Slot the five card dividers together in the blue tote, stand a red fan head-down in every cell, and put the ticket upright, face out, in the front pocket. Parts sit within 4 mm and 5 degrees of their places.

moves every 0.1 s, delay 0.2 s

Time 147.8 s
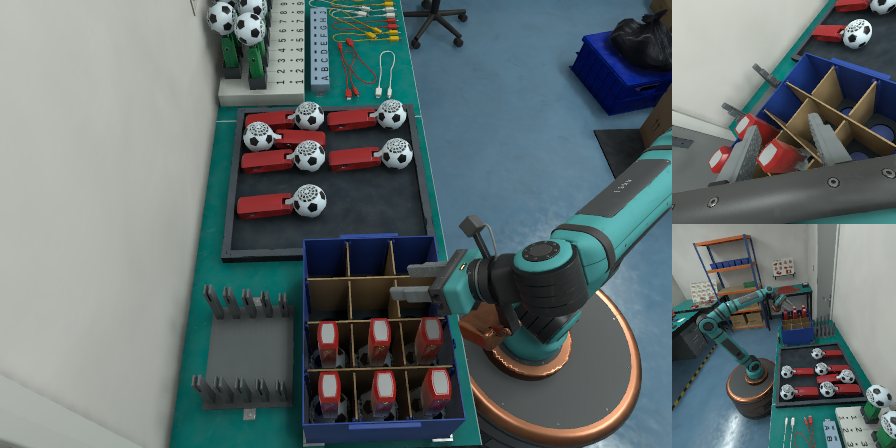C556 R520679351430563533565539565054

R453516565479540499500
R454522563479540499500
R455528561479540499500
R456531560479541499500
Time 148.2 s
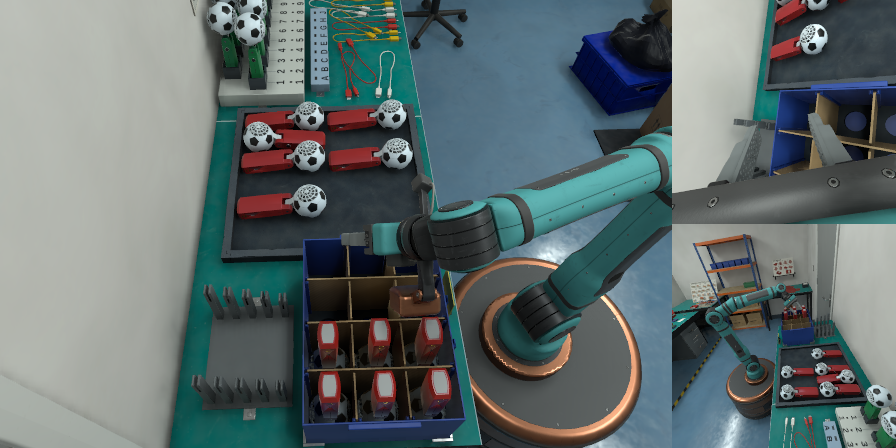C556 R503685373451575544586548515054

R457535558479541499500
R457537557479540499500
R457538555479540500500
R457539554479540500500
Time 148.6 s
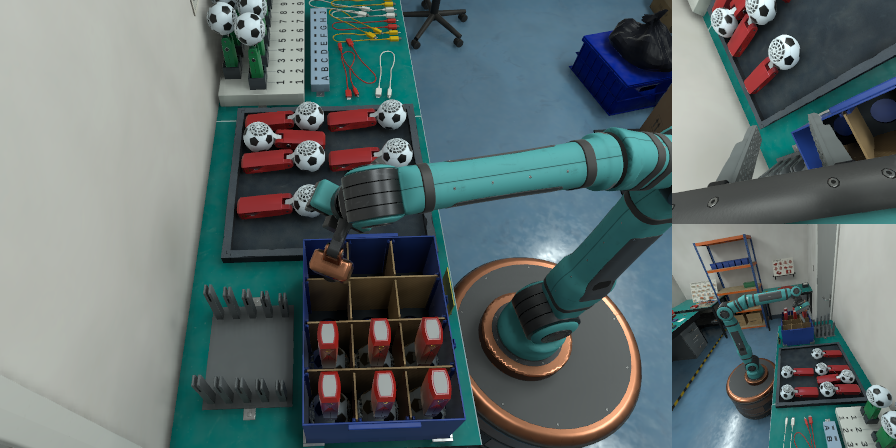C556 R487697392474587541581543460054

R458539553479540500500
R458540552479539499500
R459539550479539499500
R459537547479539499500
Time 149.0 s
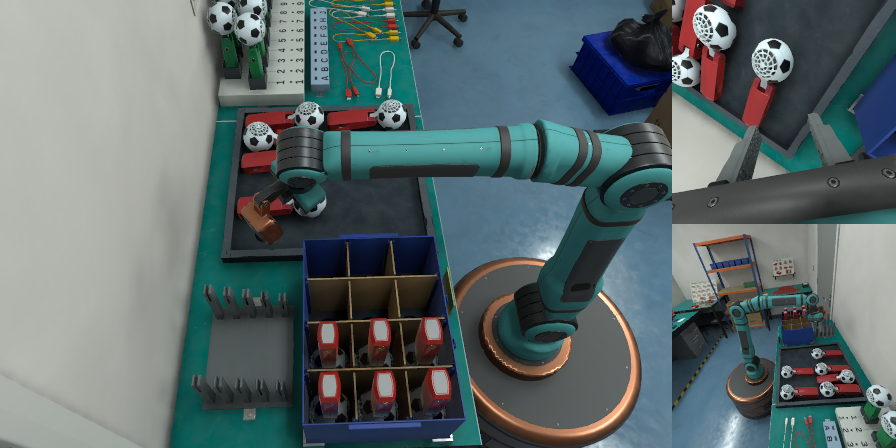C556 R473710409490596527555528421054

R464533541481536499500
R469527535483531500500
R479518523489522500500
R490508512
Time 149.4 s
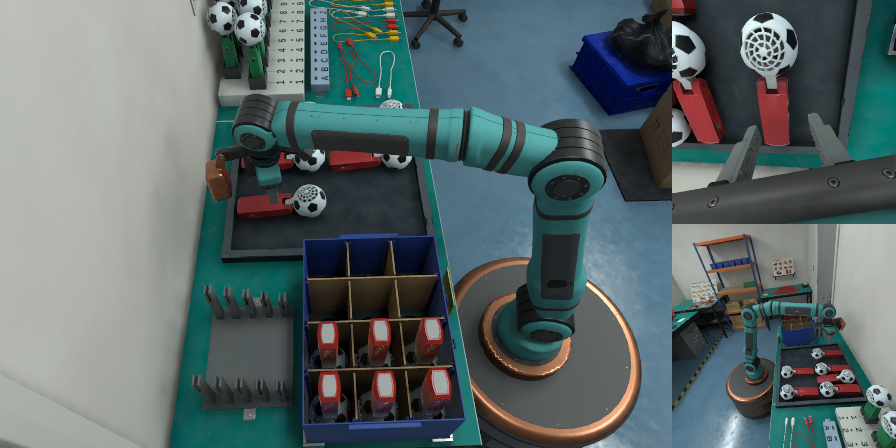C556 R459723424500600505514505401054

hold
R501499499500500500500
R501499499
hold
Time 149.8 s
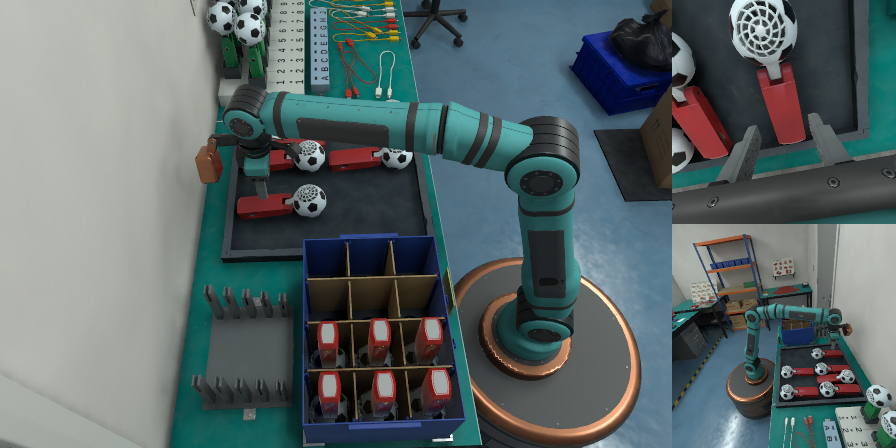C556 R456725427500600500504500400054

hold
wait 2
R501510499
R501522500
R501539500
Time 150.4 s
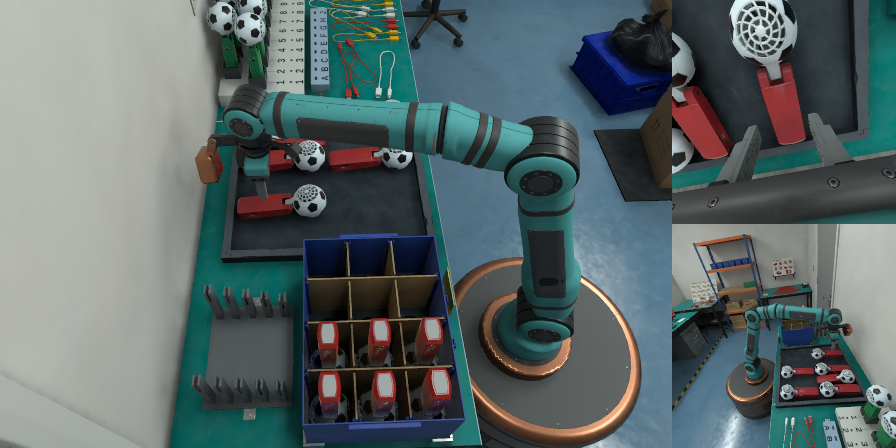C556 R456725427500600500504500400054

R501547500
R501545500
R501535500
R501519500500500501500
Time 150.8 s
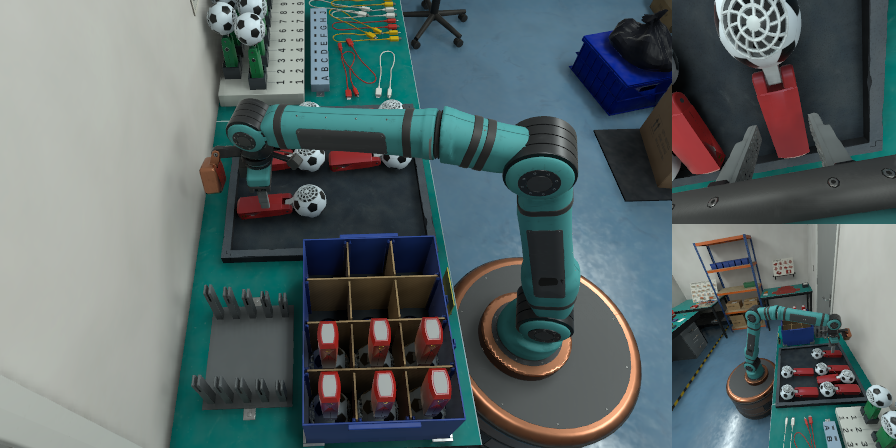C556 R456739427500600500504500400054

R501508499
hold
hold
hold
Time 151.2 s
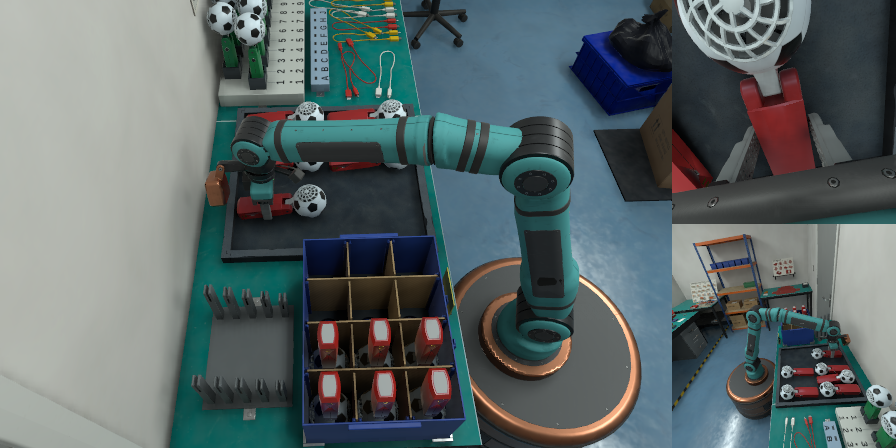C556 R456746427500600500504500400054

R501499499500500500460
R501499499500500500460
R501499499500500500460
R501499500500500500490
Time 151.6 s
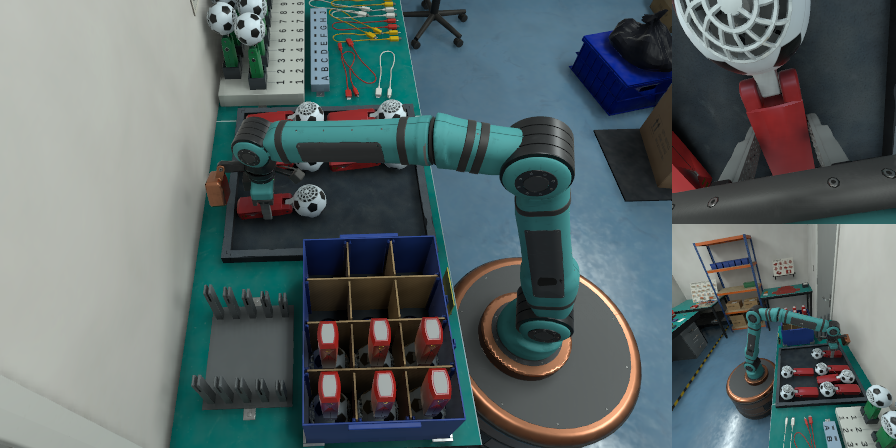C556 R456746427500600500504500400048

R501499500500500500490
R501499500500500500490
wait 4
R507482500500500499500
R516465501500500498500
R537452501500500497500
R557455500501500497500
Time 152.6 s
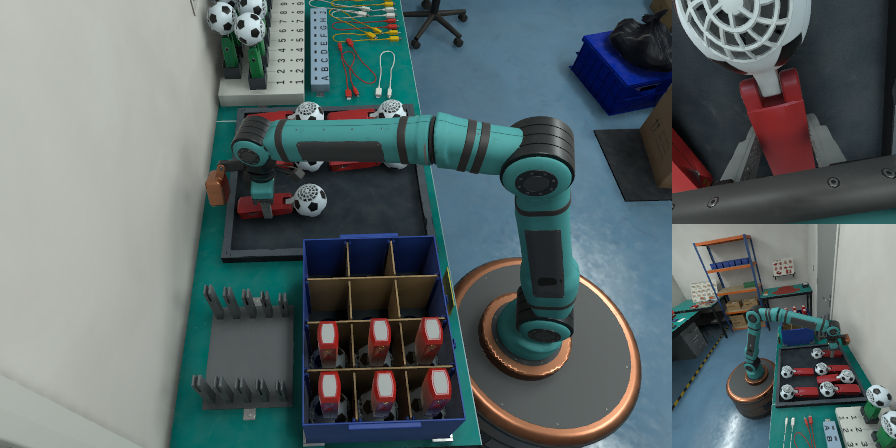C556 R458742427501600500504500400048

R574469500501500496500
R580486500
R573510500500500497500
R560527501500500499500
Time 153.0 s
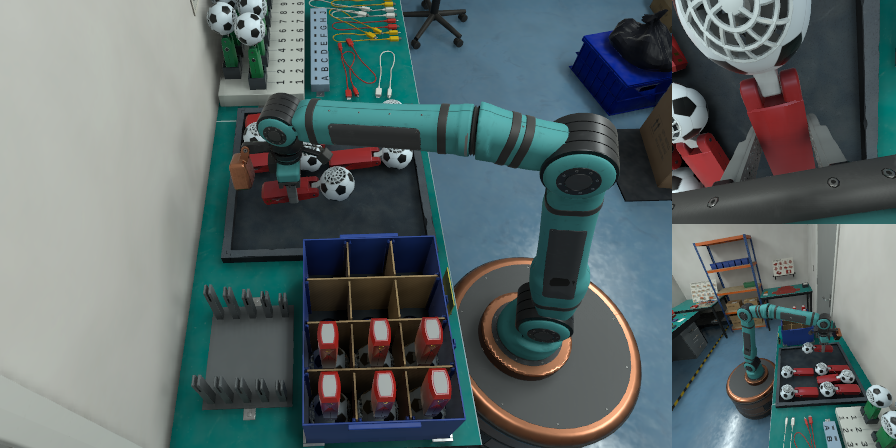C556 R484730428504600500504500400048

R537541500500500502500
R518544500500500505500
R505532499500500505500
hold
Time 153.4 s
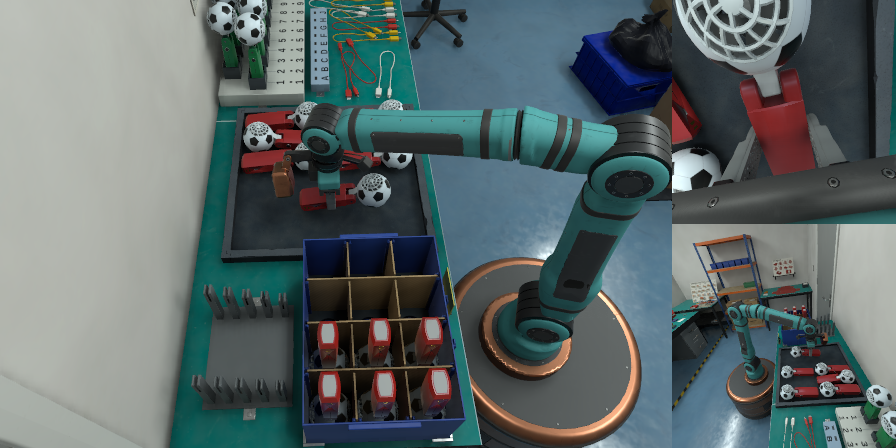C556 R496744428501600500504500400048

hold
hold
R500499500
R500500500500500500510
hold
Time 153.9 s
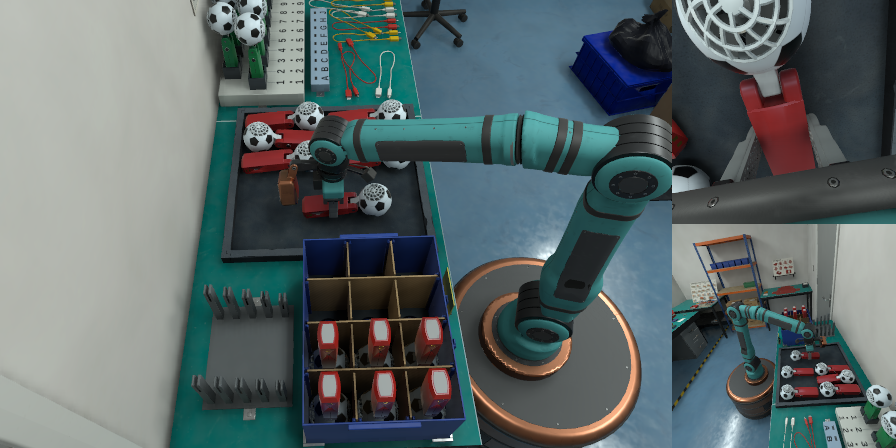C556 R496746428500600500504500400048

hold
hold
R500498499
R496499499500500496500
R490500499500500490500
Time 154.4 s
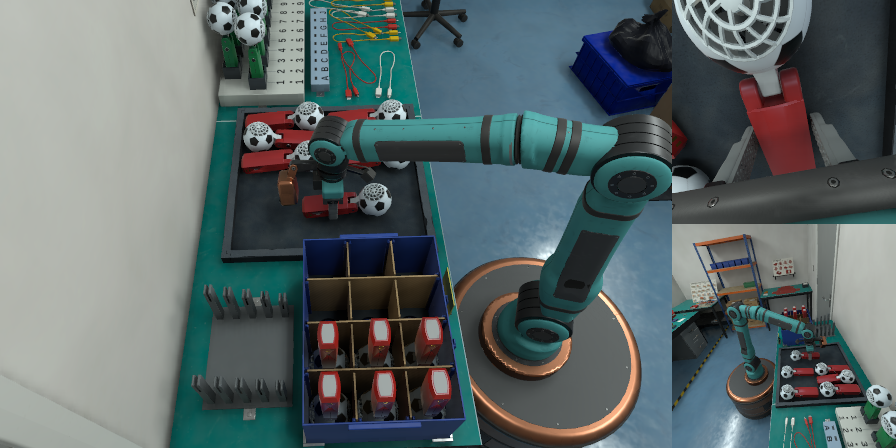C556 R496747428500600500504500400058

R483502499501500481500
R478503499501500475500
R476502498501500471500
R477502498501500471500
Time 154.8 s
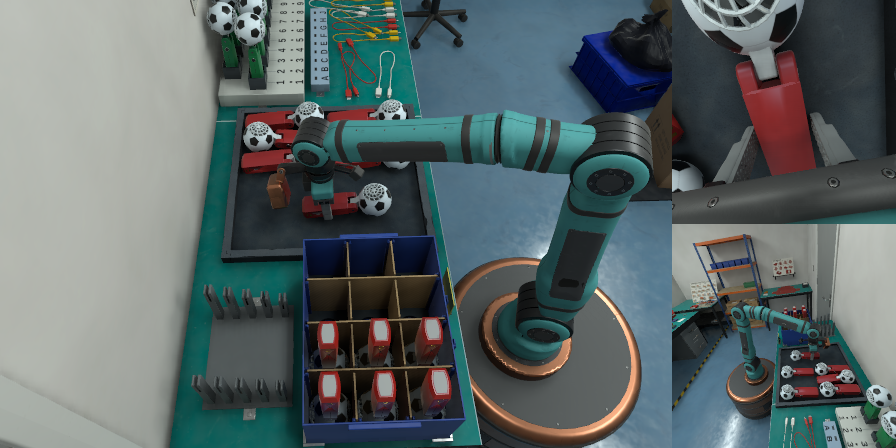C556 R490748428523597501504500400058

R481501498501500476500
R485500498501500483500
R492499499500500490500
hold
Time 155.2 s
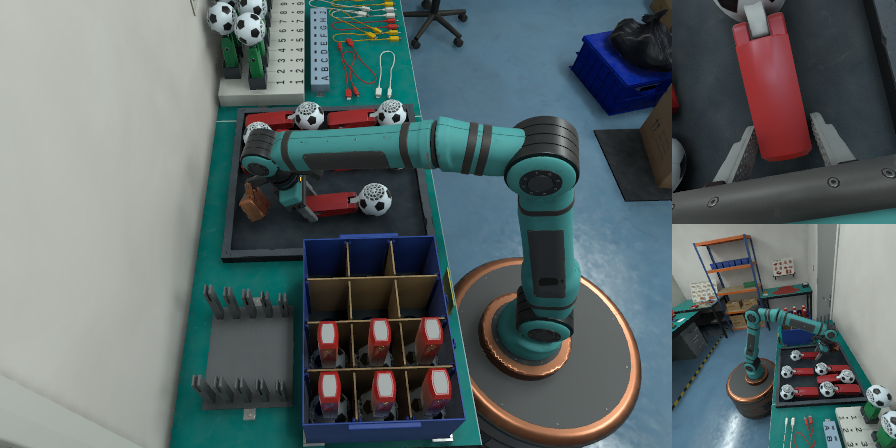C556 R483748428548588502504500400058

hold
hold
R501499500500500500460
R500499500500500500460
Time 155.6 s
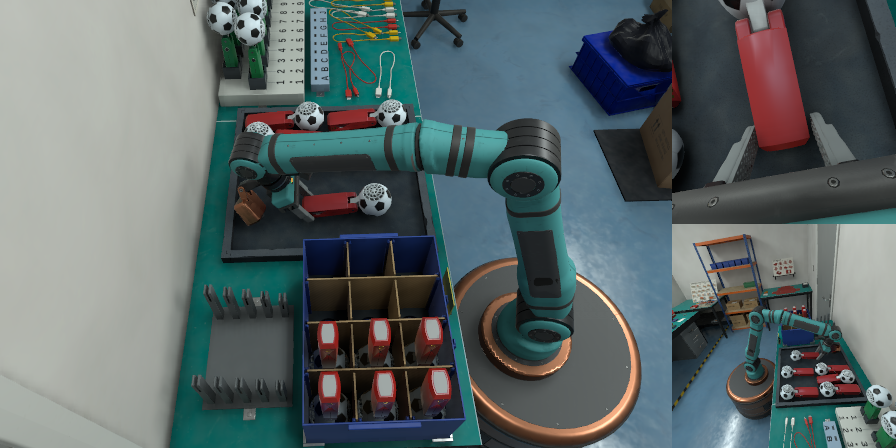C556 R483748428550586502504500400058

R501499500500500500460
R501499499500500501490
R501499499500500501490
R501499499500500500490
hold
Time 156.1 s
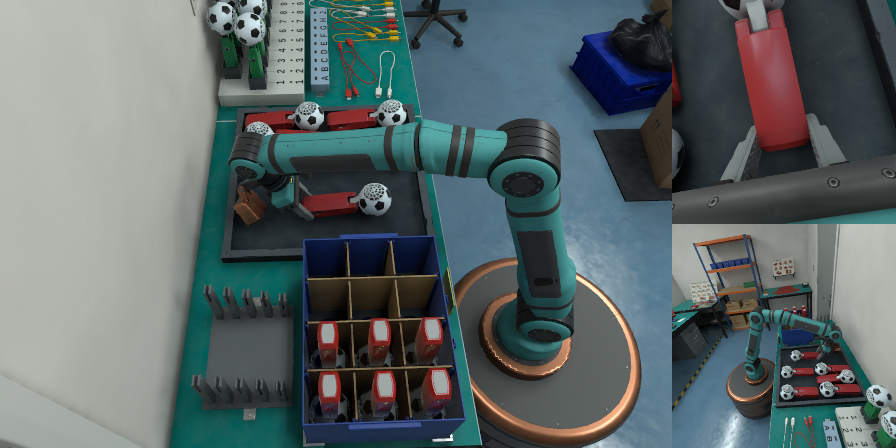C556 R482748428550587502504500400048

hold
hold
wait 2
R497482497500500502500
R493464493500499505500
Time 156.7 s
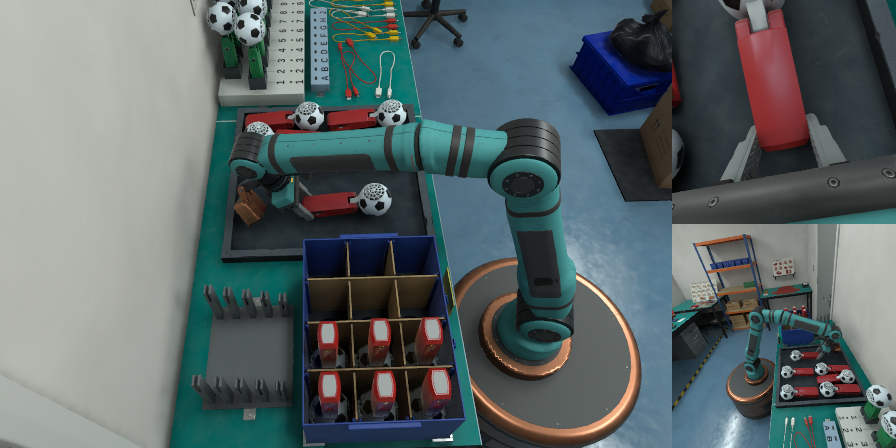C556 R482748428550586502504500400048

R494441484500499508500
R497430476499500509500
R502425469498501512500
R504425466498502514500
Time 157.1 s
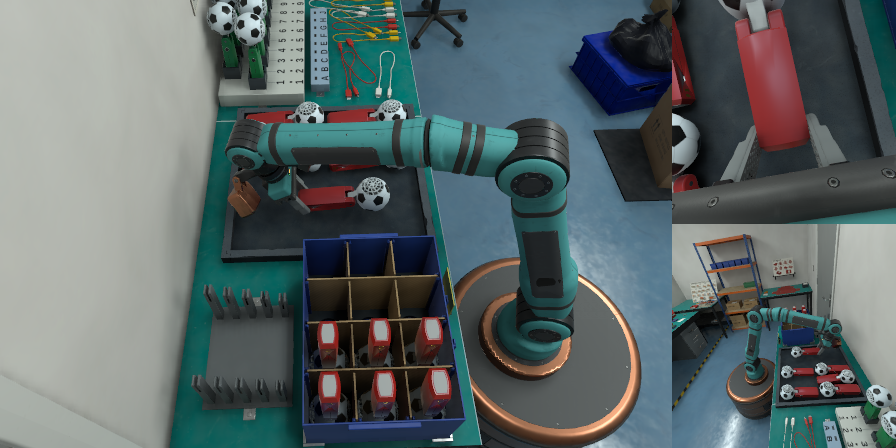C556 R480732423543590502505500400048

R506427463497502518500
R505427462497503520500
R505428461497503523500
R505428459497503526500
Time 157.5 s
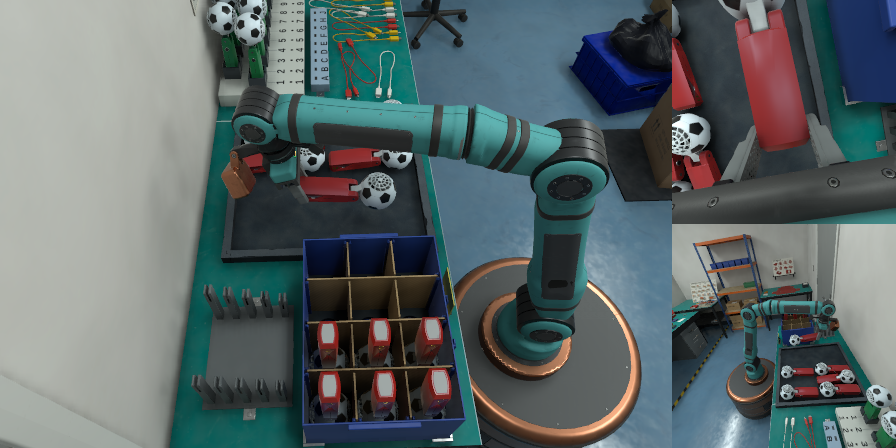C556 R482703409520598498502497400048

R506429457498502530500
R507430454499502534500
R507434450499501538500
R508438445500501541500
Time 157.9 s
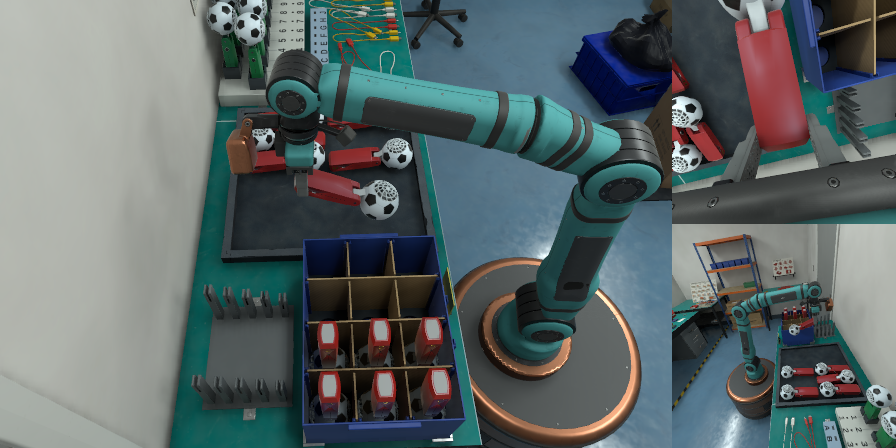C556 R484679394483599495501495400048

R510447438500500543500
R513456432501500544500
R514471429501500543500
R515482431501499542500
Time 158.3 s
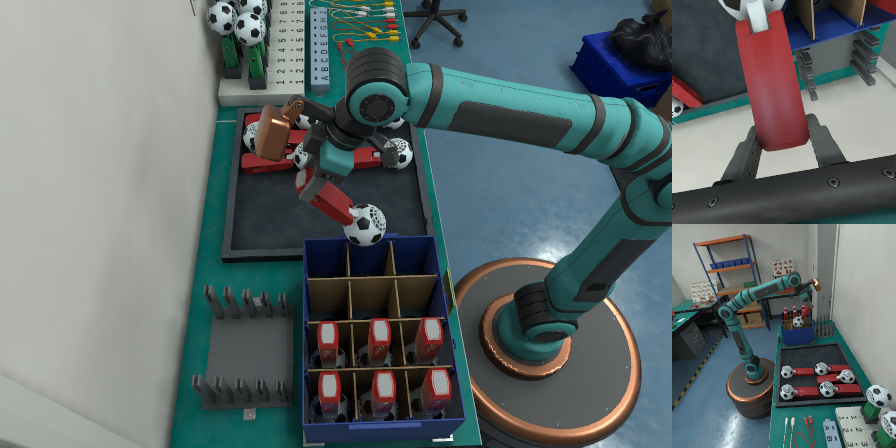C556 R486662375442581496502496400048

R514495438501499538500
R514503447501498532500
R510506464501498521500
R506504481
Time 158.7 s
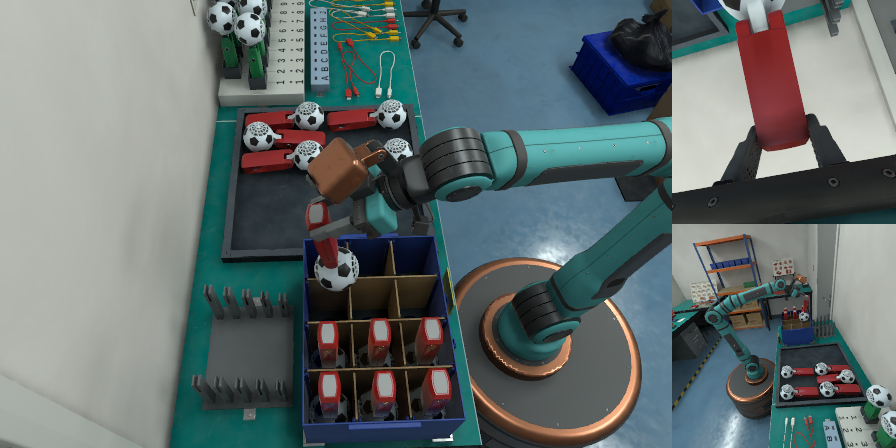C556 R492659351409542497503500400048

R502502494
hold
hold
R501499500
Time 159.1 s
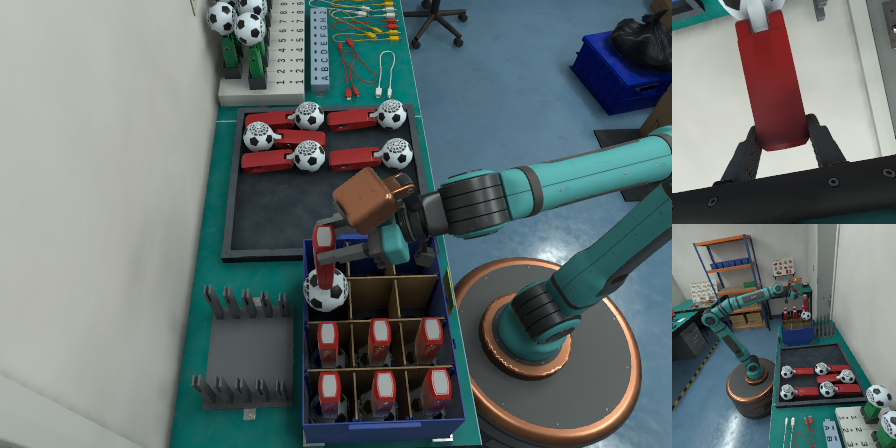C556 R493660348408538496505500400048

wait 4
R502499501
hold
hold
R501498501
hold
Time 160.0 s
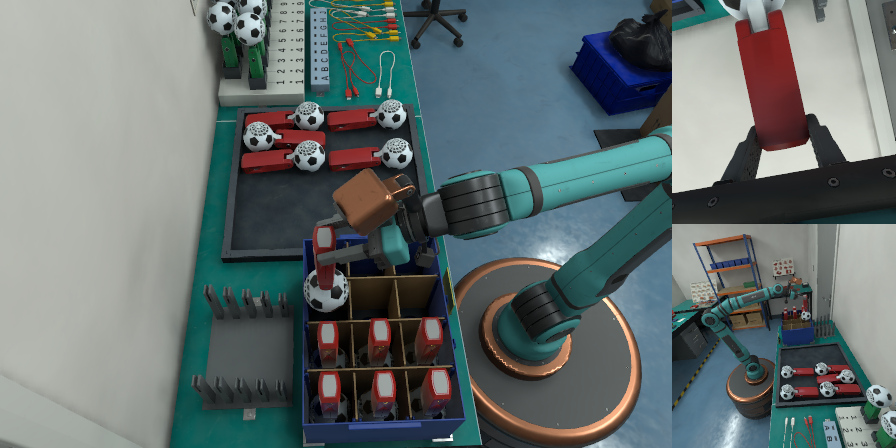C556 R493660349408538496505500400048

hold
R502508500
R502520499
R502537499
R502549500
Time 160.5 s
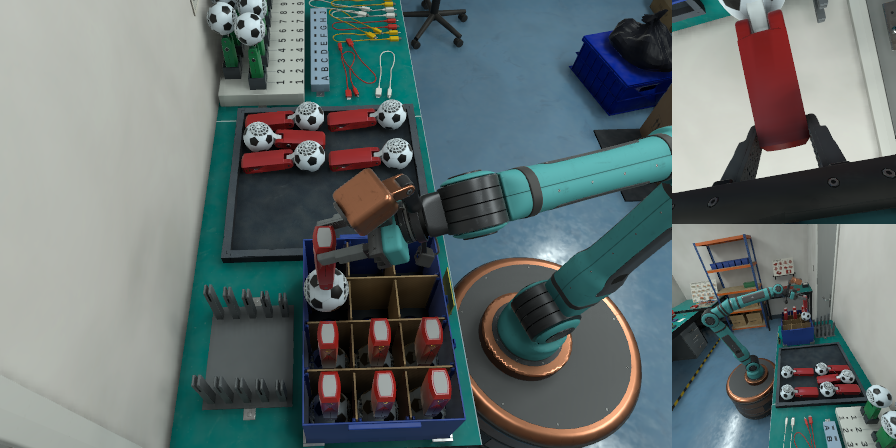C556 R493662349408538496505500400048

R502559500
R501562500
R501561500
R501556500
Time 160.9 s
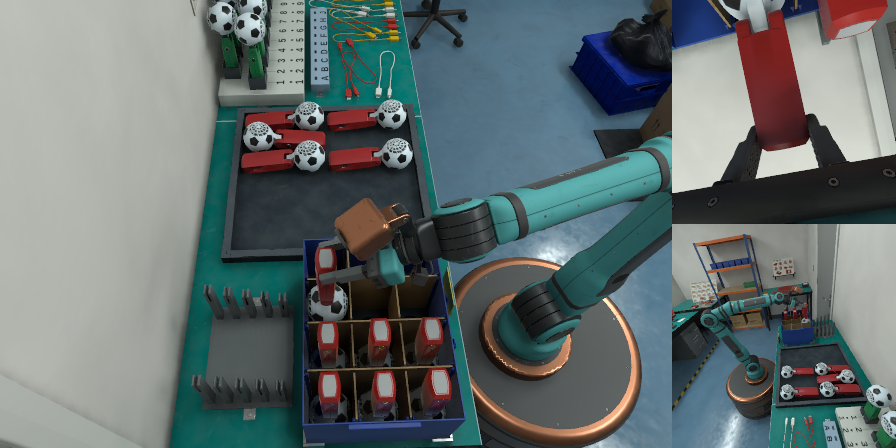C556 R493685348407537496505500400048

R502544500
R502530500
R502515500
hold
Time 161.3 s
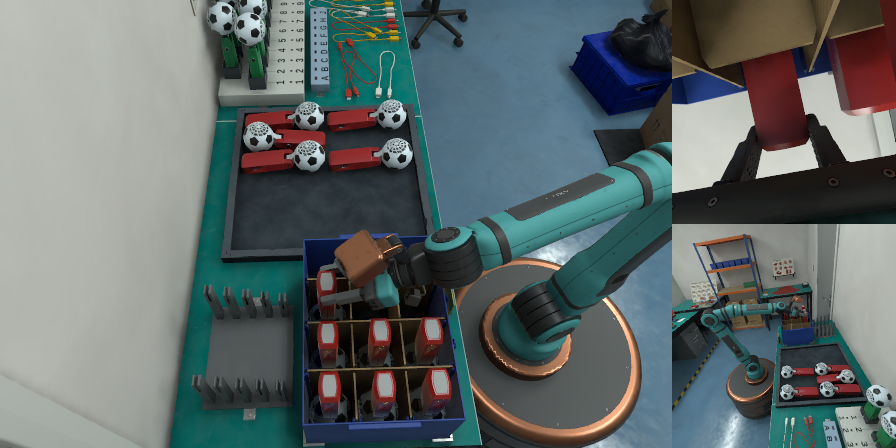C556 R493700349408538496505500400048

R501500500
hold
hold
R501499500500500500514
hold
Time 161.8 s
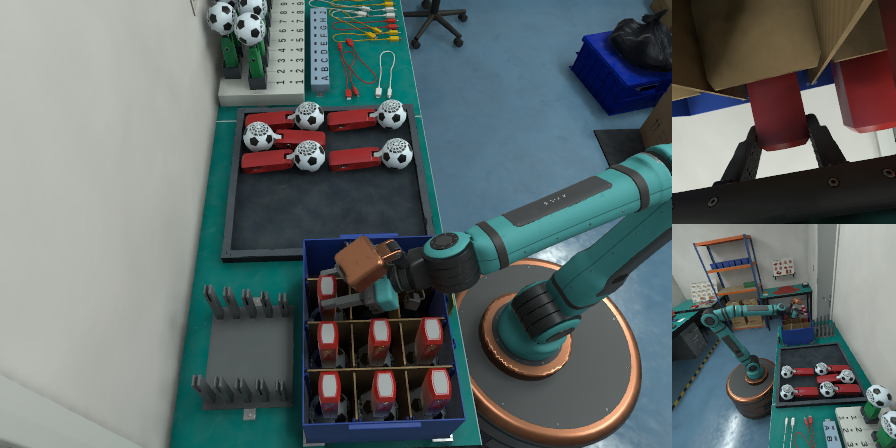C556 R493701348408538496505500400048

hold
hold
R496490501496501500500
R486475502490501501500
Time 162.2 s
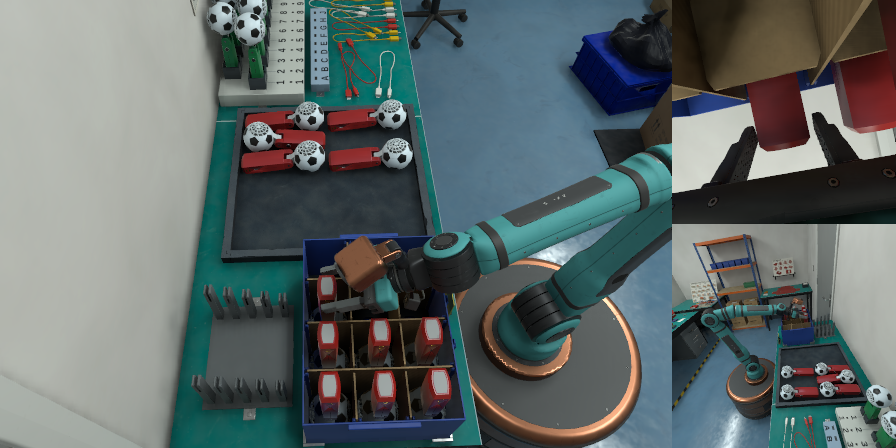C556 R493701348408538496505500400062

R475464512485503500500
R468465528485505498500
R467477548489506495492
R472494563493506493500
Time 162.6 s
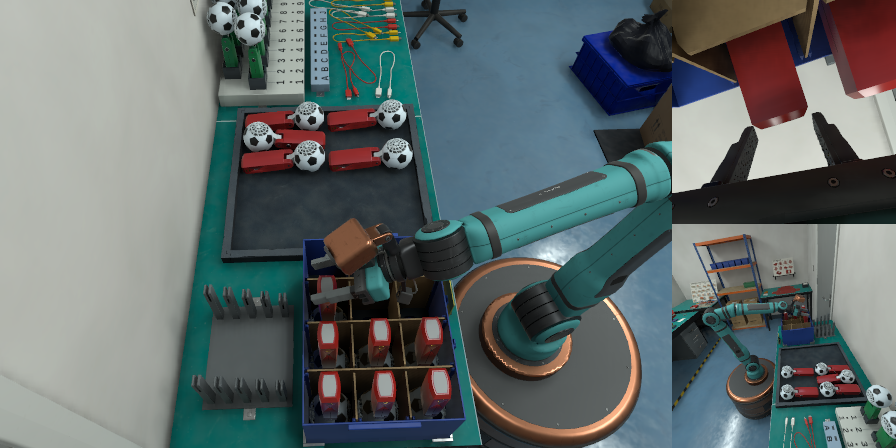C556 R484690354408539493500484401061

R478509573497505491500
R483519578500503488500
R486525580502501486500
R487528580503499483500
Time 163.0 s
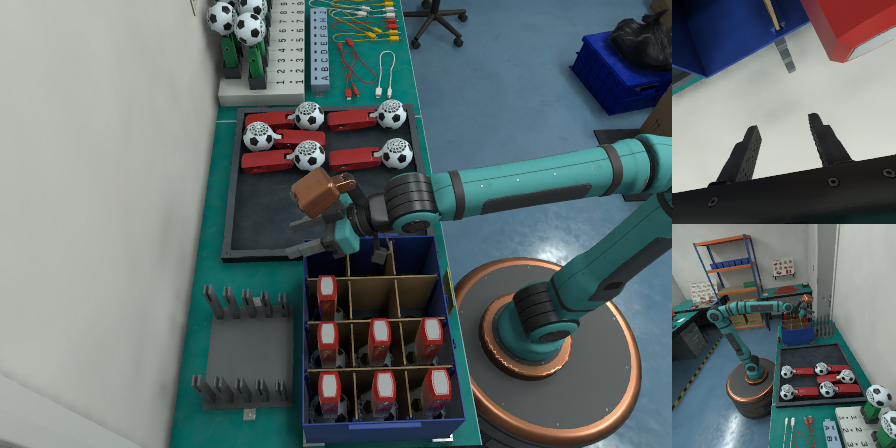C556 R475693379413549496494480402054

R489530579504497482500
R490530579505496480500
R491532579506495479500
R491532579506495479500
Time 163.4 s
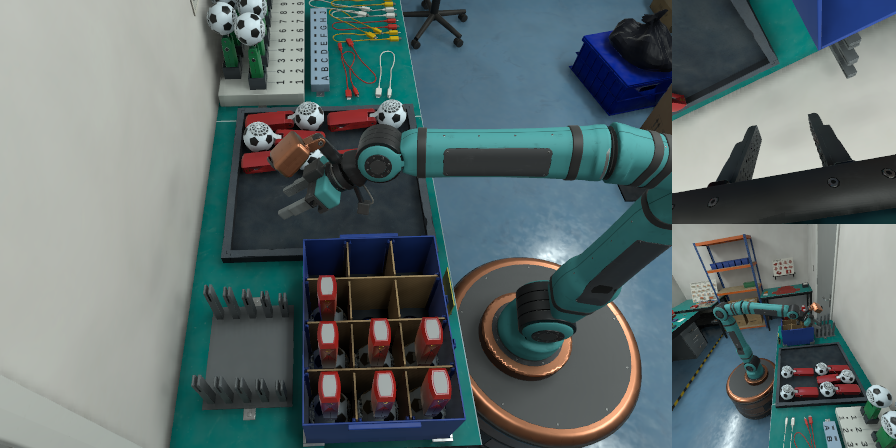C556 R470704407426567495494486401054

R491532578506494479500
R491531578506495480500
R491530578506495481500
R490530578505496482500
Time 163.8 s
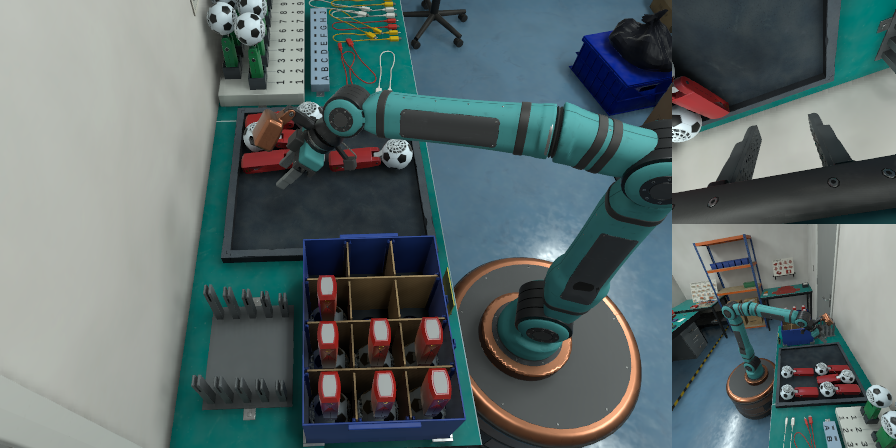C556 R467713431442582495499493400054

R490528574505496484500
R491525565504497487500
R495518548503498490500
R498510526
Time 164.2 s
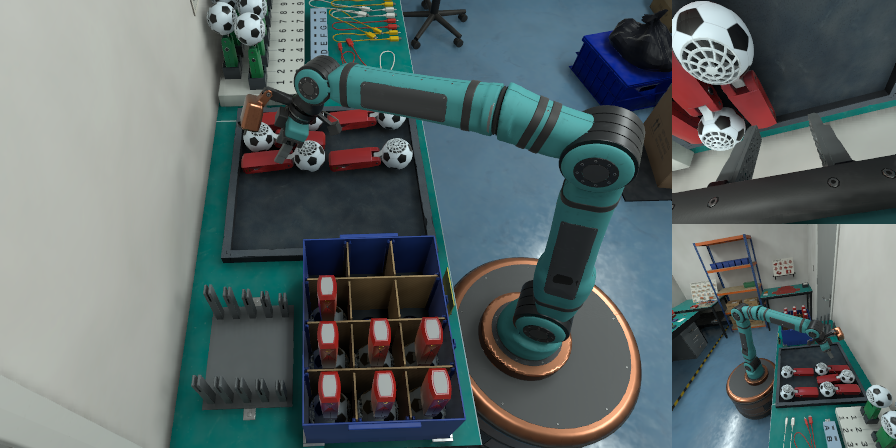C556 R462724457459591497503498400054

R500503509
hold
R501498499501500500500
hold
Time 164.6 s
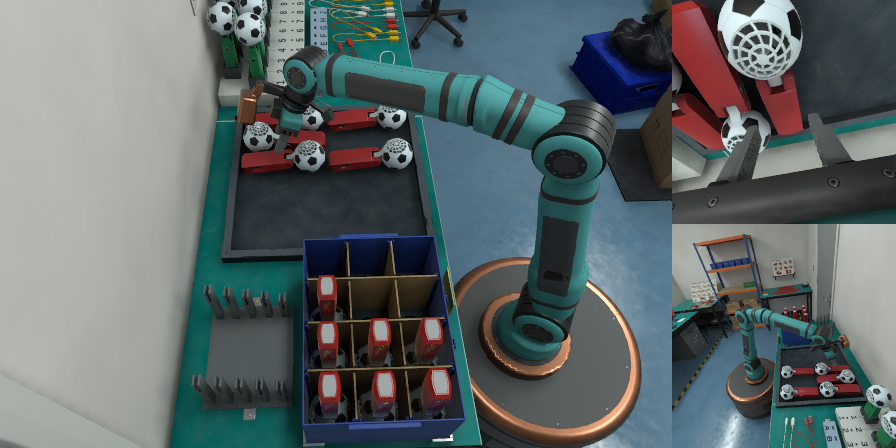C556 R462726464464593498504499400054

hold
hold
hold
R501498498
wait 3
R497509500
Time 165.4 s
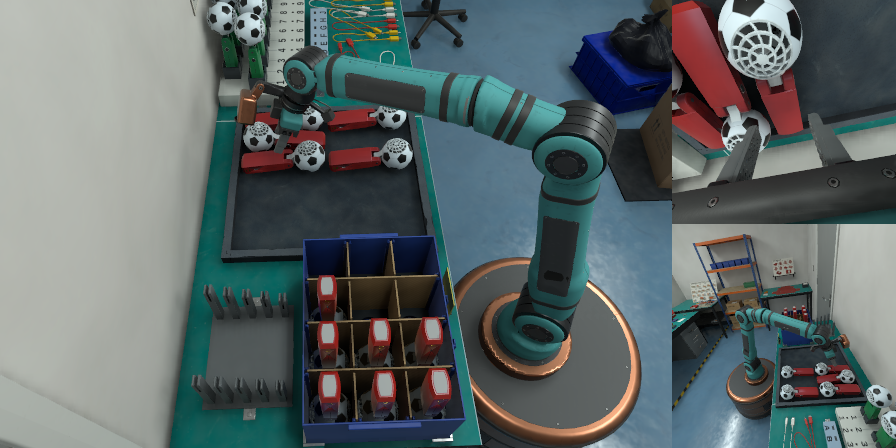C556 R462726463464593498504500400054

R492521500
R486537500
R483545499
R485542499
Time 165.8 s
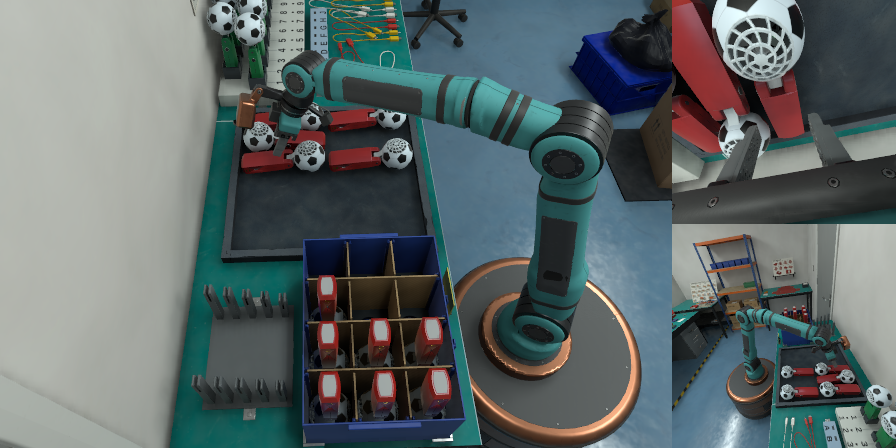C556 R459733464464593498504500400054

R488533499
R494517499
R498507499
R500500499
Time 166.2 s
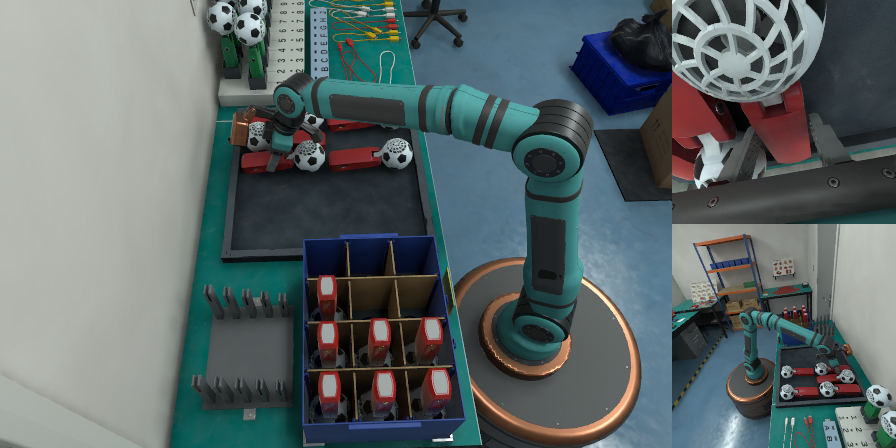C556 R454746464464593498504500400054

hold
R500498499500500500460
R500499499500500500460
R501499499500500500460
R501499499500500500490
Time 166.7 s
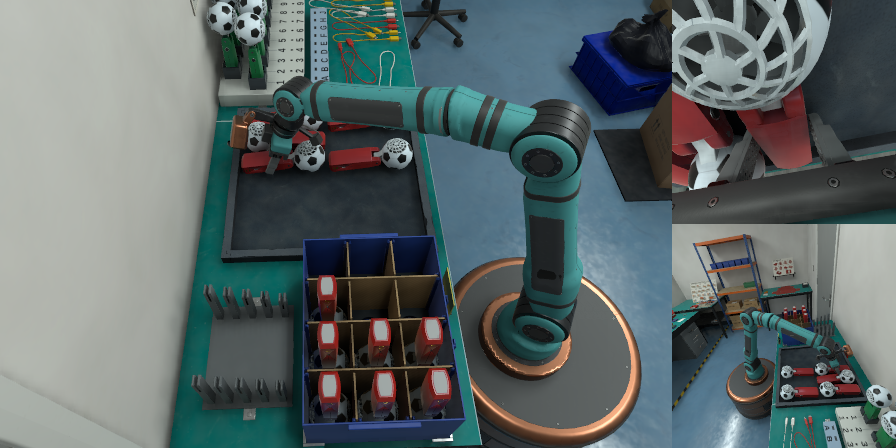C556 R454746464464593498504500400048

R501499499500500500490
R501499499500500500490
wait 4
R503486497500499499500
R508473494500499498500
R523464487500499497500
R540467481499500497500
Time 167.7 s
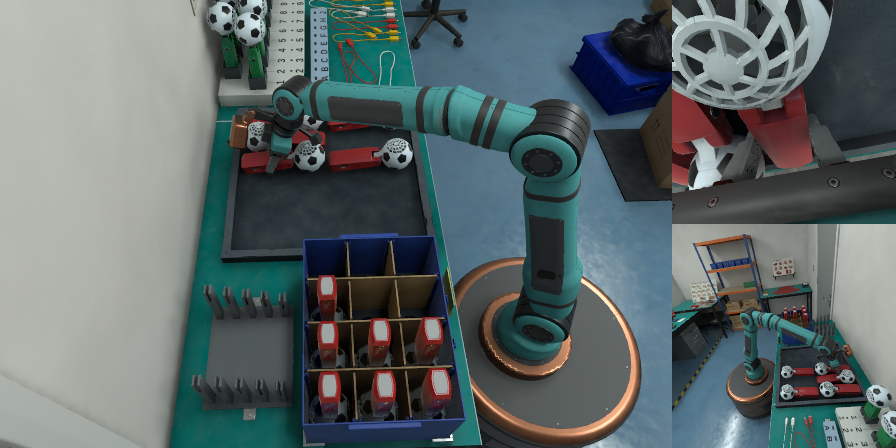C556 R454743463465594498505500400049

R558476474499501497500
R569485471
R573496469500502499500
R570504471
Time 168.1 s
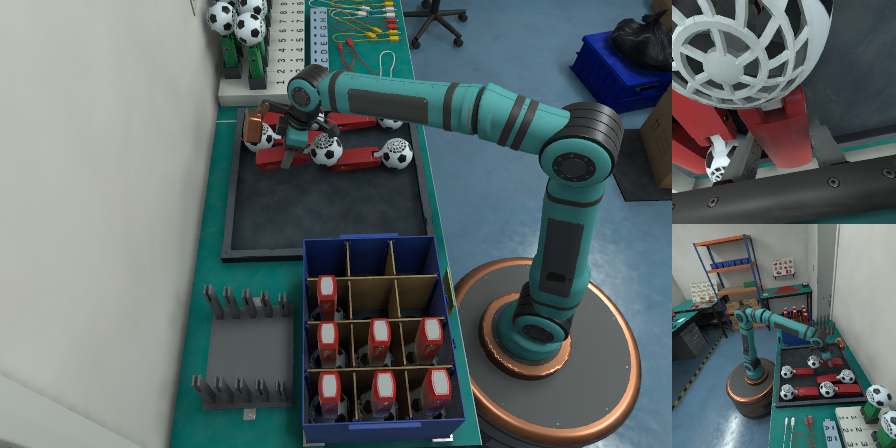C556 R475734454468595498504499400049

R558514477500501501500
R543521483501500501500
R522528492501499503500
R507529497
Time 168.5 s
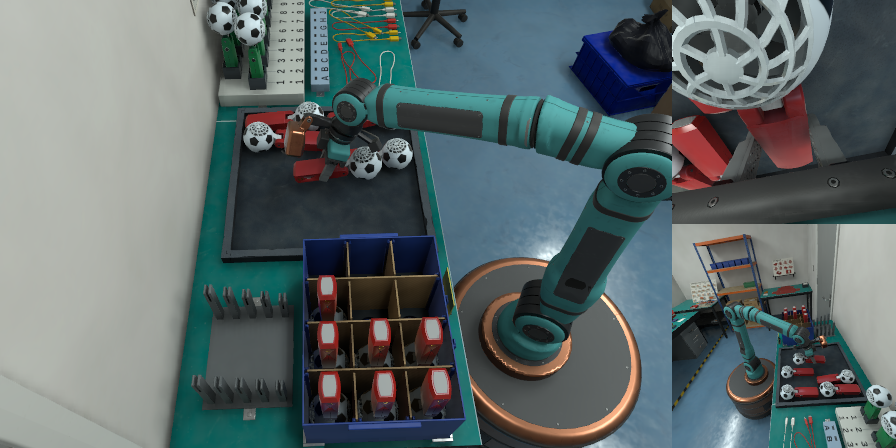C556 R493738447466594498503499400049

R500521500500499502500
hold
hold
hold
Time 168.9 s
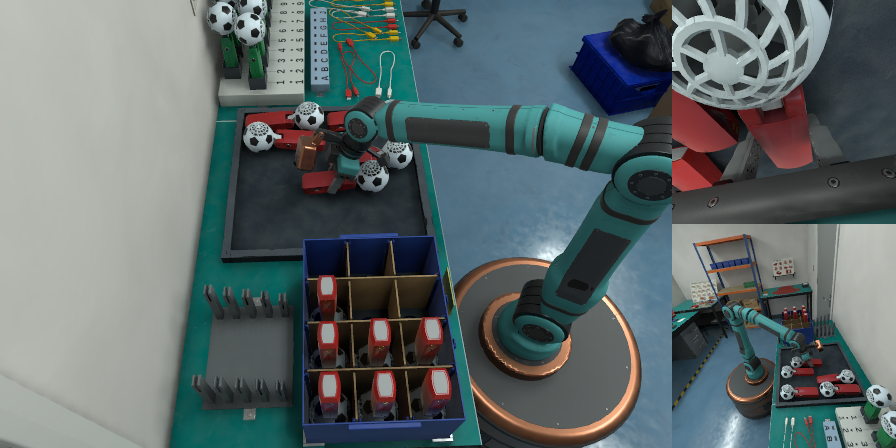C556 R495746447464593498504500400049

hold
R500499500500500500510
hold
hold
